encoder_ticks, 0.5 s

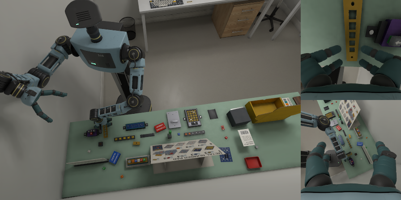R joints 88 9 -28 69 -95 112 -115, 510 -16 1400, 1 65 -76, 100 -7 -4, 112, tips 19 -66 131, 19 66 131, -19 66 131, -19 -66 131. L joints 53 13 -91 79 -124 75 4, 409 2 839, 0 0 -100, 39 -92 0, 38, tips 19 27 112, 19 -27 111, -19 -27 111, -19 27 112. Torso joints 829. Base. Camera 703 518 2055, -43 -16 -89, -23 97 -6
3050,2145,1734,2837,968,3321,745,112,19,-66,131,19,66,131,-19,66,131,-19,-66,131,2656,2192,1012,2944,636,2901,2091,38,19,27,112,19,-27,111,-19,-27,111,-19,27,112,829,0,0,2048

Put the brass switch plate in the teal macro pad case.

3050,2145,1734,2837,968,3321,745,112,19,-66,131,19,66,131,-19,66,131,-19,-66,131,2644,2179,1004,2908,629,2878,2079,38,19,28,112,19,-27,111,-19,-27,111,-19,27,112,829,0,0,2048
